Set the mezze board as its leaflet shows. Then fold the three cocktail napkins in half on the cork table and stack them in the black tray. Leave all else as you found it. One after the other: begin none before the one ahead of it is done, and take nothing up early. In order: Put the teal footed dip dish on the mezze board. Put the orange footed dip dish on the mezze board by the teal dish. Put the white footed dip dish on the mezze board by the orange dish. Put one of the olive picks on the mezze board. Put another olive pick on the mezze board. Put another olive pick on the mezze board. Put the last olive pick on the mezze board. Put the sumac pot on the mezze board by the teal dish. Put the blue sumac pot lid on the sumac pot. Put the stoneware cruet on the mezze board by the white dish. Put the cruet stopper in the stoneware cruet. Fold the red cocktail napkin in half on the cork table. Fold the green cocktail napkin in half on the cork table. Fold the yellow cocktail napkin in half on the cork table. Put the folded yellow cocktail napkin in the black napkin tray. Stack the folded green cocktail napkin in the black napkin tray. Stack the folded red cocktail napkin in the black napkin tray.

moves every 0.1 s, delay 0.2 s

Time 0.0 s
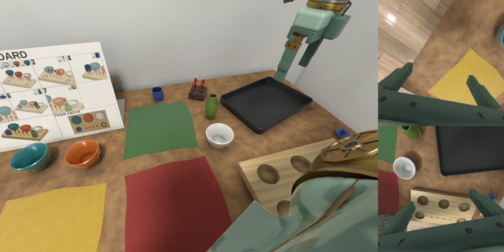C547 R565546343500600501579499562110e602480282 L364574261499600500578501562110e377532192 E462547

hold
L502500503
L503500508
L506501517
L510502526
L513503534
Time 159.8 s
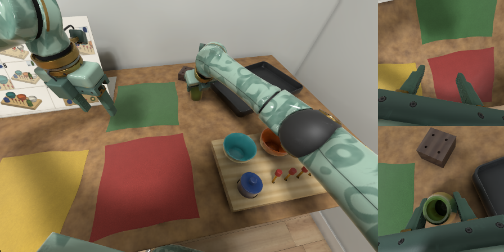C551 R507598383483583552595500531050e555555293 L443569322502600508598500480063e379533289 E511551

hold
R500494500
R500487500
R500476499
R500467499
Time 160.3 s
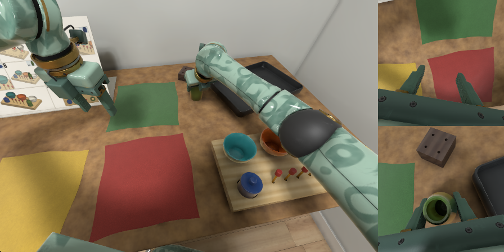C551 R507598383483584552595500531050e555555293 L443569322502600508598500480063e379533289 E511551

R501459499
R502456497
R509459492
R517464487e526489502
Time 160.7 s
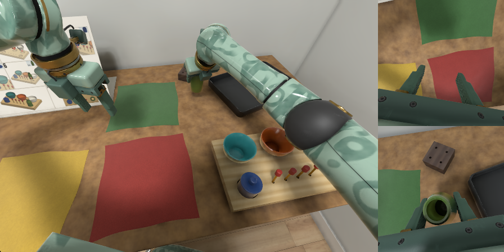C551 R507585383482584552595500532050e556550295 L443569322502600508598500480063e379533289 E511551

R526476480500498500500
R532487475499496500500
R535495472499495500500
R535498471499496500500
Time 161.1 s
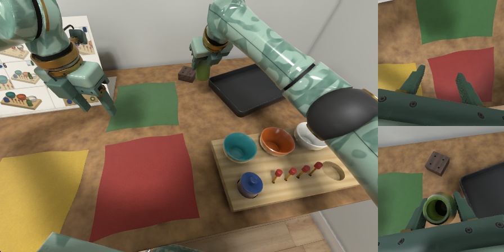C551 R514570378482583553595500533050e566546295 L443569322502600508598500480063e379533289 E511552

R535501471499496500500
R535501471499496500500
R535500471499496500500
R536500471499496500500
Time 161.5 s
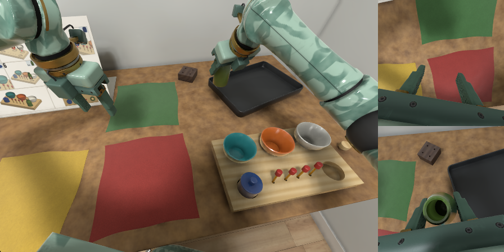C551 R528568367479583551592500538050e585551290 L443569322502600508598500480063e378533289 E511551

R535501470499496500500
R535501470499497500500
R534501469499497500500
R533501469499496500500
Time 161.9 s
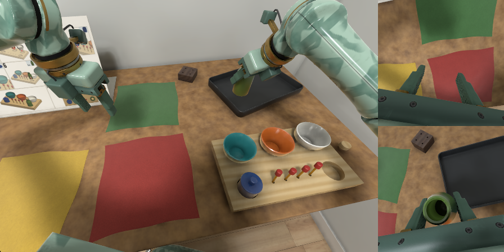C551 R541568356476583550590500543050e602554281 L443569322502600508598500480063e378533289 E511551

R533501468499495500500
R533501468499495500500
R532502467499494501500
R532502467499494501500
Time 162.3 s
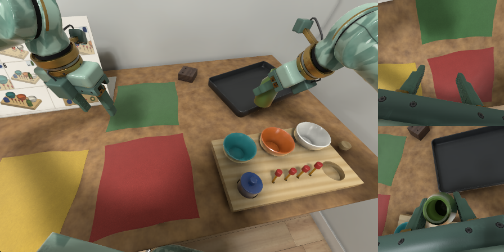C551 R557568342474583549588499548050e616554268 L443569322502600508598500480063e378533289 E511551

R531502466499495500500
R531502466499495500500
R530502466500494500500e519496455
R531502465500494500500
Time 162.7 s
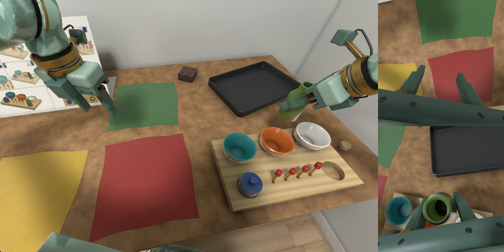C551 R570569328470583546584500555050e627554252 L443569322502600508598500480063e378533289 E511551

R531502465499495500500
R531502466499495501500
R531502466500495501500
R530504466500495500500
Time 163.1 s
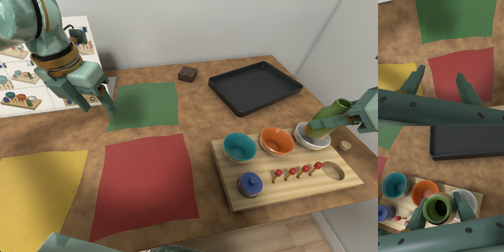C551 R583570314467583544579499561050e635550232 L443569322502600508598500480063e378533289 E511551

R526513470500495500500
R521523476500496500500
R513530486
R505532494
